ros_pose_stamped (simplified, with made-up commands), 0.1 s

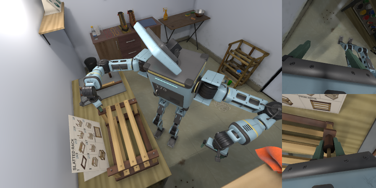R 487 -366 261, 0 0 -100, -17 -99 0, 29. L 261 435 135, 0 0 -100, 0 -100 0, 110. Base. Camera 690 284 1084, -46 -44 -77, -60 80 -9
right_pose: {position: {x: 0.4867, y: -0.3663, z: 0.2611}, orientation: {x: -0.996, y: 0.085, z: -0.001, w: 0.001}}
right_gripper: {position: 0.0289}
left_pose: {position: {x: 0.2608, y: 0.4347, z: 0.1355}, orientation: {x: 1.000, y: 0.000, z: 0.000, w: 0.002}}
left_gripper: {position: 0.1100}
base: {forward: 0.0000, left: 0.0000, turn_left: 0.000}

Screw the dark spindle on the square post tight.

right_pose: {position: {x: 0.4868, y: -0.3664, z: 0.2611}, orientation: {x: -0.969, y: 0.248, z: 0.002, w: 0.004}}
right_gripper: {position: 0.0230}
base: {forward: 0.0000, left: 0.0001, turn_left: 0.000}
